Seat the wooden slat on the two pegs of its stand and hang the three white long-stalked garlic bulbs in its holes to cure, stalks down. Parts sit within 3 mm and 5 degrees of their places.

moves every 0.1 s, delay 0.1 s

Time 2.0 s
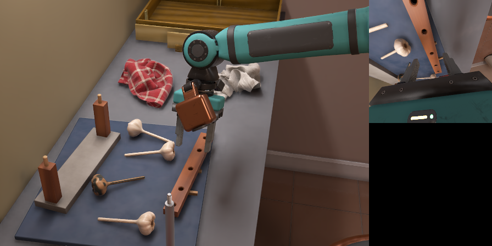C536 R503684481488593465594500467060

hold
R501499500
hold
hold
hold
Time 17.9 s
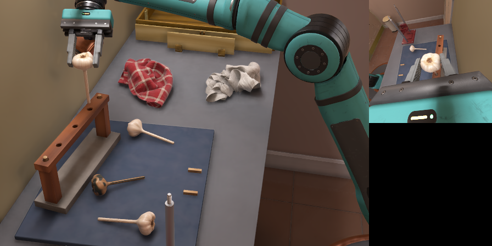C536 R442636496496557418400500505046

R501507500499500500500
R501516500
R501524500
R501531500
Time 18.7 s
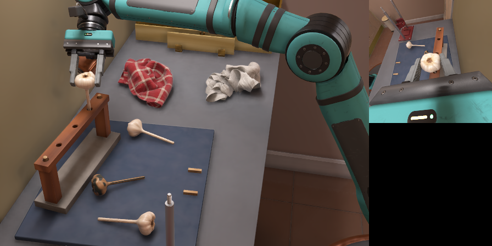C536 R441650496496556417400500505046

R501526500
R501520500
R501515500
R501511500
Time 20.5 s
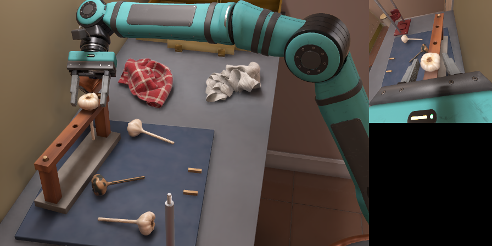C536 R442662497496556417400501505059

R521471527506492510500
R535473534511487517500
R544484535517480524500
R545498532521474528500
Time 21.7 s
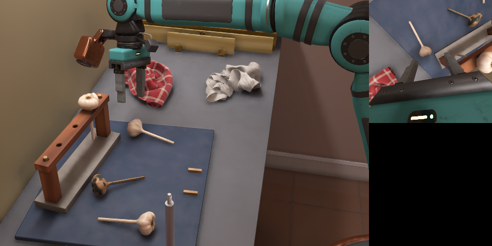C536 R465677519501596472454475415068

R501524501512486503500
R501514500507492502500
R502507500503496501500
hold
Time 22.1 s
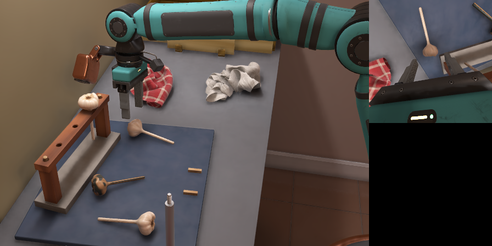C536 R465684519501598483467484407068

hold
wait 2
R501501499
R501505498500500500497
R501512497
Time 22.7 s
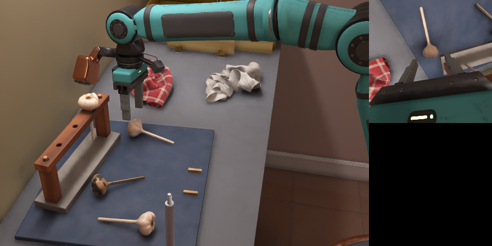C536 R465685519501599483467484407068

R501518496500500500497
R501520496
R501519496500501500497
R501516497
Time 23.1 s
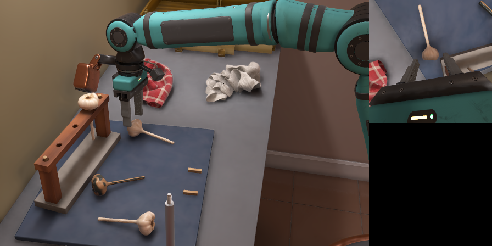C536 R465691518501599483467484407059

R501513498500500500497
R502510499
R502506499
R501503499
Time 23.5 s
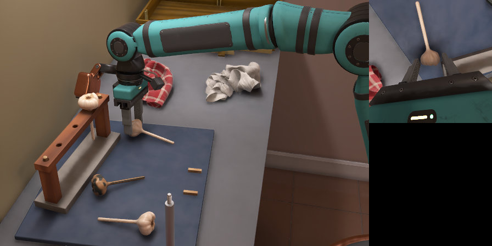C536 R465695517502599483467484407056

hold
R501499500
R501498500500500501497
hold
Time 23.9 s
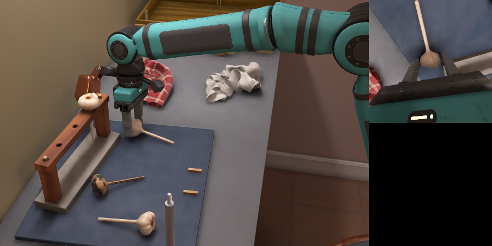C536 R465697517502599483467484407056

R501498500500500500497
hold
R501499500500500500497
hold
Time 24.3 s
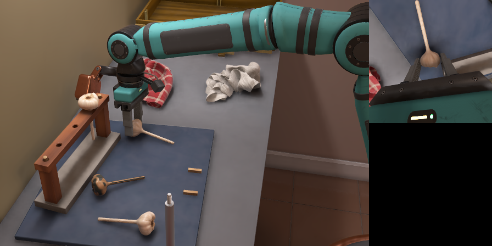C536 R465696517502599483467484407047

R501499500500500500497
hold
hold
hold
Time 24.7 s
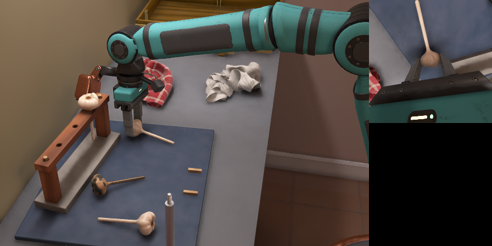C536 R465696517502599483467484407047

R501496500
R501492500
R501481500501500501500
R501470501501501502500
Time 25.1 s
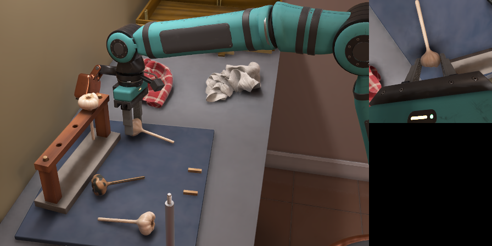C536 R465695517502599483467484407047

R499453502503501505500
R496440502505502510500
R491432499509503515500
R487431495512504520500
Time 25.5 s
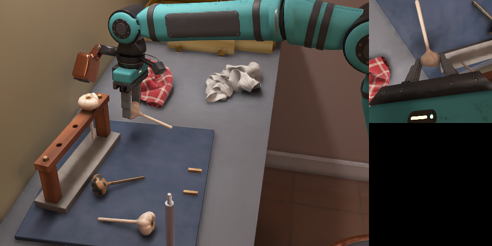C536 R464680517494599487466486407047

R483437489514504523500
R480443482514504525500
R477449475515504526500
R475454469515503526500
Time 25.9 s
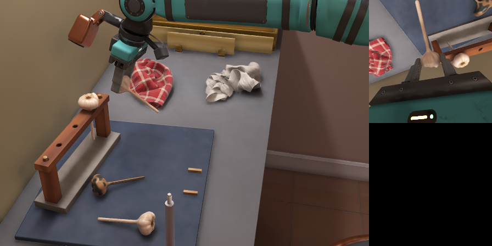C536 R457656512465593506464493407047

R473459463515503526500
R471463458514502526500
R470467453514502526500
R470471450514502526500
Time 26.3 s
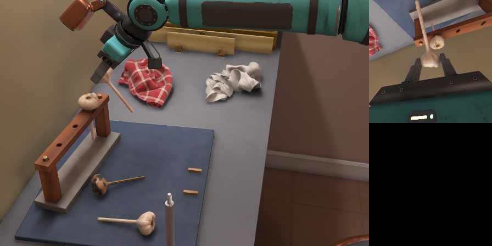C536 R447644499440577523463498407047

R470475447513501525500
R471478446512501524500
R473483447510500522500
R476486450509500521500
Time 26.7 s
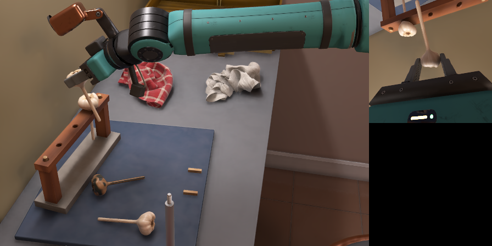C536 R436636481422553534461502408047

R479490456508499519500
R483493463507499518500
R488496473505499515500
R492498482503499512500
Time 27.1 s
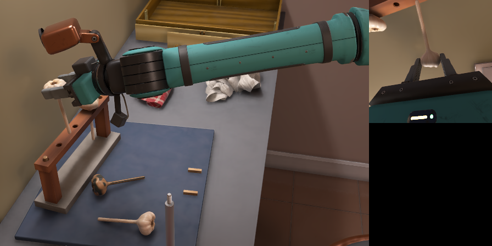C536 R429634468413532538461502408047

R496498490502498509500
R499499495501499506500
hold
hold
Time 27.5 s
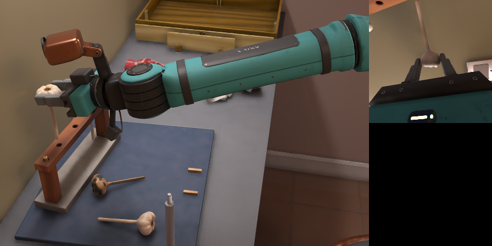C536 R428634465410524537462500408047

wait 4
R502498501
R502498502
hold
hold
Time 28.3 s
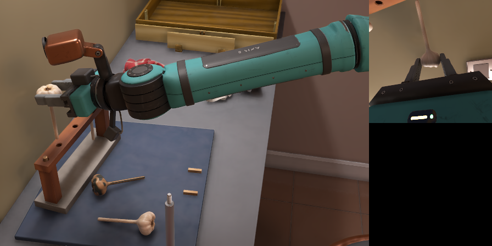C536 R428634465410524537462500408047

hold
R502502500
R502507499
R502516499
R502524500
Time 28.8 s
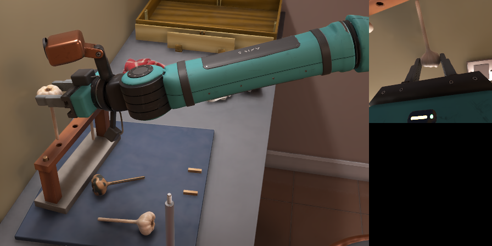C536 R428635466410524537462500408047

R502531501
R502534501
R501536500
R501535500
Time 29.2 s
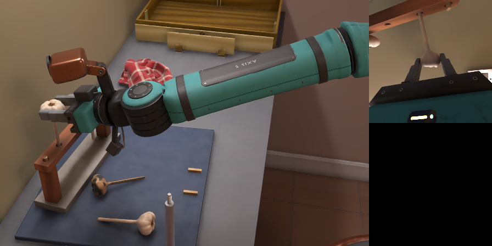C536 R428645465410524537462500408047

R501531500
R502527500
R502520500
R502516500
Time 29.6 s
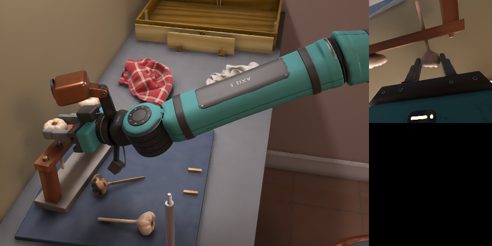C536 R428656465410524537462500408047

R501510501
R501506501
hold
hold
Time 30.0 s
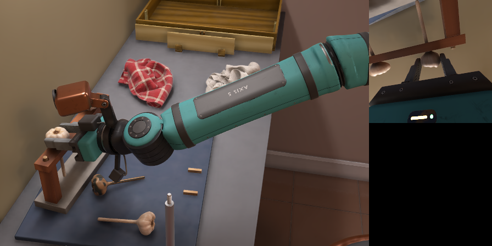C536 R428661465410524537462500408047

hold
hold
R501500500500500500512
hold
hold
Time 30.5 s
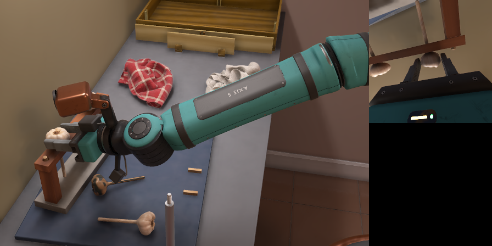C536 R428662465410524537462500408059

R502498500
hold
hold
hold
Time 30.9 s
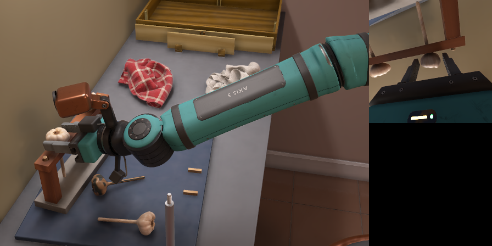C536 R428662465410524537462500408059

R504496499
R508492498
R518485493
R530479488500499500508
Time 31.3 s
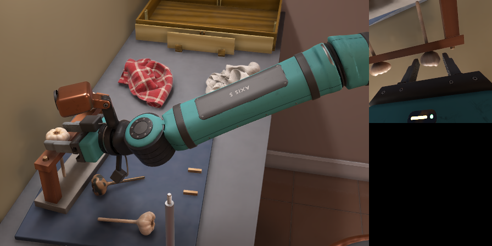C536 R430660465410524537462500408059

R546481479500499498500
R559488472499499495500
R566502466497499491500
R567514464496498488500
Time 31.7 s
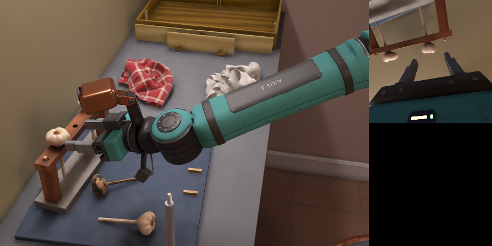C536 R448656456411529536463501407067

R565526463495497484500
R562534464494497481500
R558541465493496478500
R553545467492496476500
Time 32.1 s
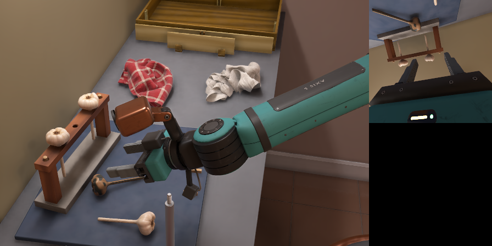C536 R469666443418548531466502406067

R546545471491495475500
R538543474491495474500
R528536480491495476500
R518527486492496480500
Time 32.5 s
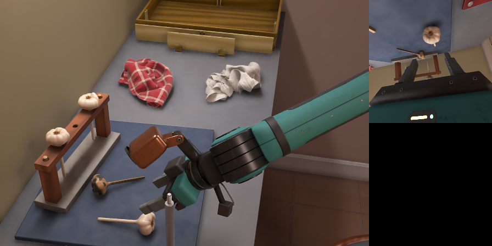C536 R483681434434572521472502404067

R509517492494497485500
R504510496496498490500
hold
hold
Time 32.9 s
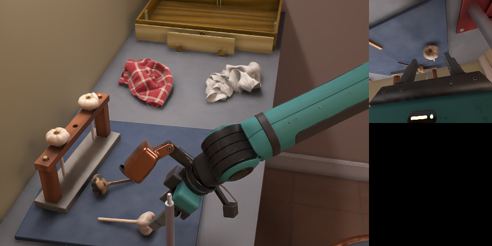C536 R485686432444582515475500403067

hold
hold
R499501501
R497504502500500500497
R494510502
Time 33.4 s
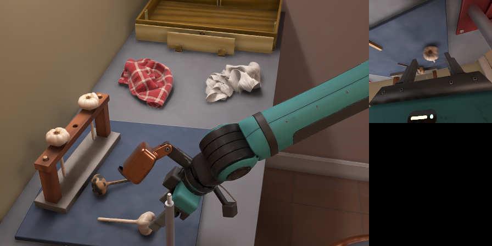C536 R484687432444582514475500403065

R491514503500500500497
R489517503
R489516503500500500497
R491514503
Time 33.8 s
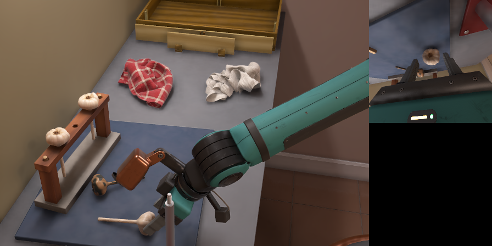C536 R481692433445582514475500403059

R493511503500500500497
R496508502
R497505501500500500497
hold
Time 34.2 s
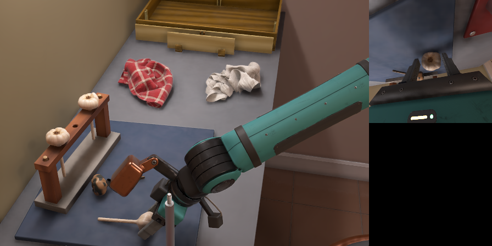C536 R478696434445582514475500403053

hold
hold
R501499500500500500497
hold
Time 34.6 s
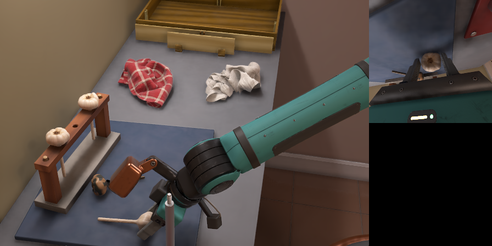C536 R478697434445582514475500403050

R501499500500500500497
hold
R501498501500500501497
hold
